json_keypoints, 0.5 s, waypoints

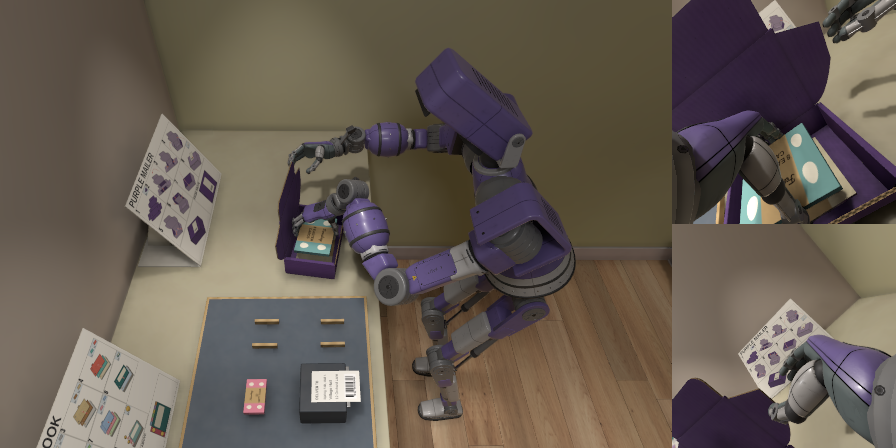R 557 -293 1003, 42 90 -14, 91 -42 6, 44, tips 15 17 124, 21 76 126, 4 77 125, -12 77 122. L 502 -100 916, 2 0 -100, -99 14 -2, 96, tips 14 14 121, 21 -103 125, 4 -104 125, -12 -103 122. Base. Camera 447 903 2048, 0 -67 -74, -100 -1 1
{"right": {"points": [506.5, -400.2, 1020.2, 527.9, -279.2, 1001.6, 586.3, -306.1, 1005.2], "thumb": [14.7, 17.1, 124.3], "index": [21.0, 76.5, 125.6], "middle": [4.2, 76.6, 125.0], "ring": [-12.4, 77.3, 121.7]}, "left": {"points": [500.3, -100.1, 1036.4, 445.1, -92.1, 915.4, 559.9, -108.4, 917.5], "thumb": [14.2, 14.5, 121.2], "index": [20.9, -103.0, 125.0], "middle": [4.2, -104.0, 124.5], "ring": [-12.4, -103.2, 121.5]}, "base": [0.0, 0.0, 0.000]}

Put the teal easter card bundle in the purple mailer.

{"right": {"points": [506.6, -400.3, 1020.0, 527.9, -279.3, 1001.4, 586.4, -306.2, 1005.0], "thumb": [14.9, 17.3, 124.2], "index": [21.5, 76.8, 125.6], "ring": [-12.5, 76.6, 121.7]}, "left": {"points": [500.5, -99.4, 984.9, 449.5, -92.3, 863.9, 556.3, -107.4, 866.0], "thumb": [14.2, -1.6, 124.2], "index": [20.7, -84.7, 128.5], "middle": [4.1, -101.9, 124.1], "ring": [-12.2, -97.2, 122.5]}}
